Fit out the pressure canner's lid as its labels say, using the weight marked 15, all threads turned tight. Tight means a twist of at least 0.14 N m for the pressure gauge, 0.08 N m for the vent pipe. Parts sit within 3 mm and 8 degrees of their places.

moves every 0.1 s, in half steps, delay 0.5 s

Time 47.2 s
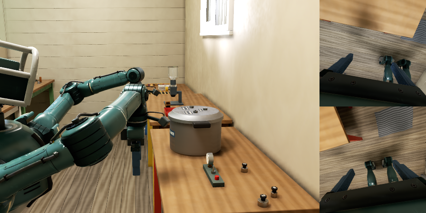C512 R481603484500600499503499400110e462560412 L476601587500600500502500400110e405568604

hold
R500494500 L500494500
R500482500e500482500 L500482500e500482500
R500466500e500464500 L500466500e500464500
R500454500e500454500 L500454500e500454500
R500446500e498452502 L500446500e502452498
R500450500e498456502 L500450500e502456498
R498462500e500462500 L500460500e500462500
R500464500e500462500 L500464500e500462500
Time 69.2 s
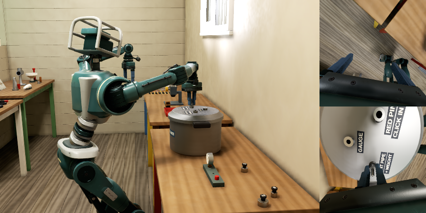C512 R546605720500600500407500463017e522554649 L450581810500600500547500412110e379548793

R500502500502604500500
R500502500502606500500
R500502500500606500500
R500502500500606500500
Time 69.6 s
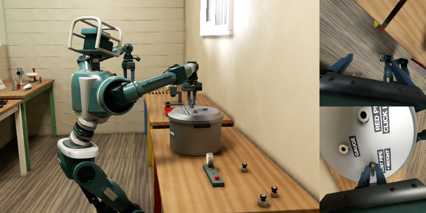C512 R546605720500600500401500490017e522553649 L450581810500600500547500412110e379548793

R500502500500606500500
R500502500500606500500
R502502500500608500500e492484502
R502502500500602500500
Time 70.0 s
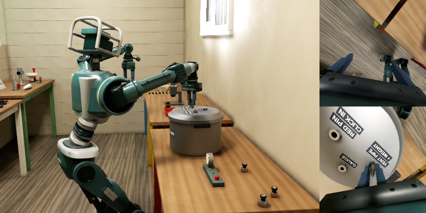C512 R546605720500600500413500550017e522551649 L450581810500600500547500412110e379548793

R502502500500578500500
R502502500500550500500
R502502500502538500500
R502502500502536500500
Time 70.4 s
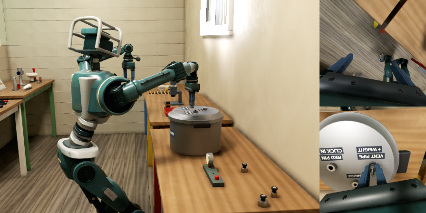C512 R546605720500600500483500599017e521549649 L450581810500600500547500412110e379548793

R502502500500536500500
R502502500500538500500
R502502500500562500500
R502502500500586500500
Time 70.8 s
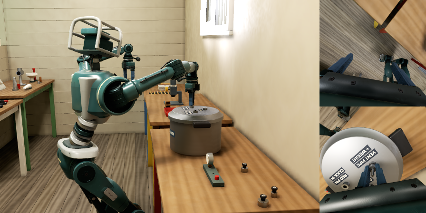C512 R546605720500600499537501593017e520547650 L450581810500600500547500412110e379548793

R502502500500576500500
R502502500500550500500
R502502500500538500500
R502502500500536500500
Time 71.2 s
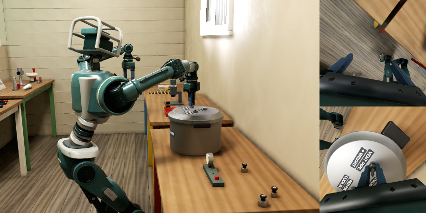C512 R546605720500600500564500577017e519546650 L450581810500600500547500412110e379548793

R502502500502534500500
R502502500502532500500
R502502500500520500500
hold
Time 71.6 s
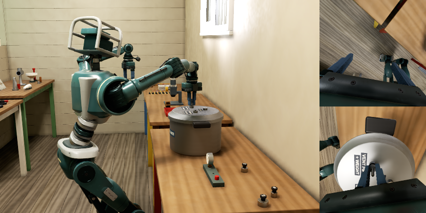C512 R546605720500600499592500539017e518545650 L450581810500600500547500412110e379548793

hold
R500500500500500500500
hold
hold
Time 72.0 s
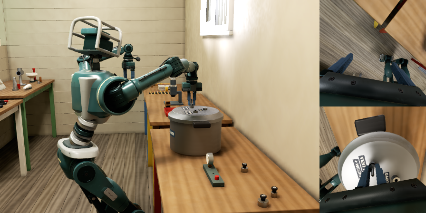C512 R546605720500600500599500514017e518544650 L450581810500600500547500412110e379548793

hold
R500500500500500500512
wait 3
R500500500500496500500
R502500500500462500500
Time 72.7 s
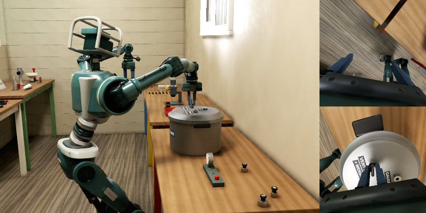C512 R546605720500600500600500507017e518544651 L450581810500600500547500412110e379548793

R502502500500420500500
R502502500500398500500
R500500500500392500500
R498500500500392498500
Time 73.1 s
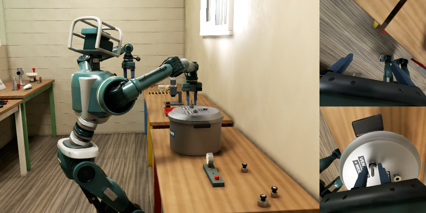C512 R546605720500600500600500507029e518544651 L450581810500600500547500412110e379548793

R498500500500392498500
R500500500500392500500
R500500500500392500500
R500500500500392500500
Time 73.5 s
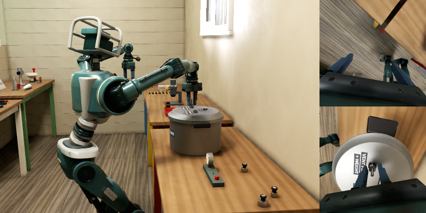C512 R546605720500600500590500544029e519546650 L450581810500600500547500412110e379548793

R498502500500390500500
R500500500500392500500
R500500500500392498500
R500500500500392498500e502504500
